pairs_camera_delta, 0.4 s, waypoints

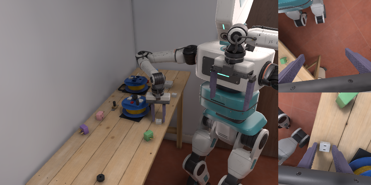R 113 155 1327, 7 88 47, -98 -4 22, 47. L 346 32 893, 6 88 47, 65 32 -69, 128. Base. Camera 794, -7 -88 -47

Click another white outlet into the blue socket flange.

R: position x=+0 y=+0 z=+0 grip=-46 | base forward=+0 left=+0 turn_left=+0.0
